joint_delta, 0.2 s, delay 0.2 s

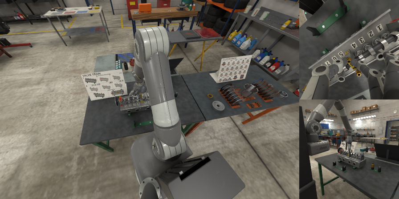R joints 7 33 1 114 -10 38 -53, 547 -55 203, 0 0 -100, 80 59 0, 8, tips 0 -17 176, 30 105 171, 0 14 178, -30 105 171. Torso joints 901. Base. Head -26 55. Camera 5 125 960, 52 -26 -82, -44 -90 0

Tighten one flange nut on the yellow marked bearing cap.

R377507356500641508915492t500507497i500493504m500489496r500493504 B500500500 E501500
